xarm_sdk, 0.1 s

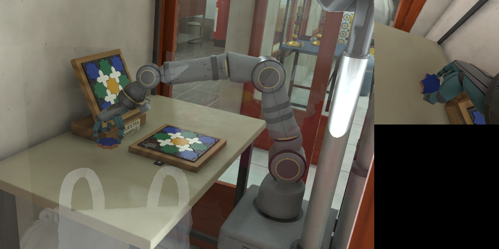R 516 231 64, 1 0 -100, 84 55 1, 30, tips 13 10 104, 12 67 105, 6 37 55. Base. Camera -99 1054 533, 39 -84 -37, -89 -44 8
arm.set_servo_cartesian([516.1, 231.4, 64.5, 179.5, 0.1, 123.1])
arm.set_gripper_position(313)
arm.move_thumb(12.8, 9.8, 104.3)
arm.move_index(12.4, 66.9, 105.3)
arm.move_middle(5.6, 37.2, 54.9)
base.move(0.0, 0.0, 0.0)

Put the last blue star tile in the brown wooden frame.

arm.set_servo_cartesian([481.2, 163.7, 64.0, 179.7, -0.1, 117.6])
arm.set_gripper_position(160)
arm.move_thumb(13.1, 19.2, 103.5)
arm.move_index(13.4, 58.4, 104.5)
arm.move_middle(5.6, 37.2, 53.8)
base.move(0.0, -0.1, 0.0)
